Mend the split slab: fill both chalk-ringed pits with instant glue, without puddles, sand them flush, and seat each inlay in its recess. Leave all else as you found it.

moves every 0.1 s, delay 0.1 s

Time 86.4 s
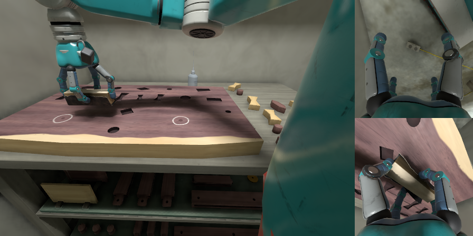C530 R445533340500600503400499503106t500443622i522500622m500563623r477500623e515488345 L449664148500600500561500579126t500573623i573500623m500427623r427500623e455542126 E448530

R551498521499501499500i465501475r537501474
R551499520i465501475r537501474
R551499520i465501475r537501474
R551498521i465501475r537501474
R551498521i465501475r537501474e552483503
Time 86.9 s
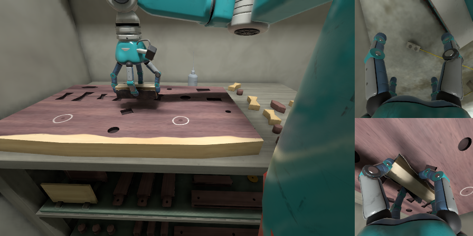C530 R473533351500600502400500504106t500443622i522500622m500563623r477500623e543487353 L448664148500600500561500579126t500573623i573500623m500427623r427500623e455542126 E448530

R551499521i465501475r537501474e552482499
R551499521i465501475r537501474e550482495
R551499521i465501475r537501474
R551498521i465501475r537501474
R551498521i465501475r537501474
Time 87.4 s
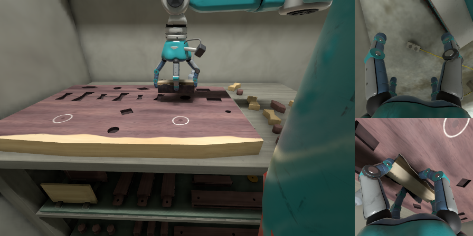C530 R501533363500600503400500504106t500444622i522500622m500563623r477500623e571477352 L448664148500600500561500579126t500573623i573500623m500427623r427500623e455542126 E448530

R551499521i465501475r537501474
R550499521i465501475r537501474
R551498521i465501475r537501474
R551498521i465501475r537501474
R551498520499500499500i465501475r537502474
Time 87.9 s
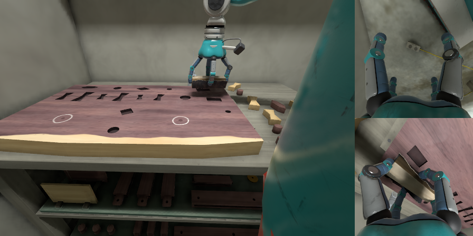C530 R529533375500600503400499504106t500444622i522500622m500563623r477500623e589459343 L448664148500600500561500579126t500573623i573500623m500427623r427500623e455542126 E448530

R551498520i465502475r537502474
R551499521i465502475r537502474
R551498521i465502475r537502474
R551498521i465502475r537502474
R551498521i465502475r537502474
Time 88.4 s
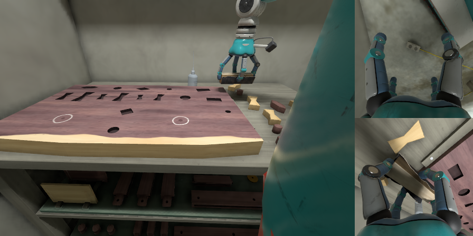C530 R557533387500600502400500504106t500444622i522500622m500563623r477500623e593444335 L448664148500600500561500579126t500573623i573500623m500427623r427500623e455542126 E448530

R551499521i465502475r537502474
R550499521i465502475r537502475
R550499521i465502475r537502475
R551499520i465502475r537502474
R550500520i465502475r537502474
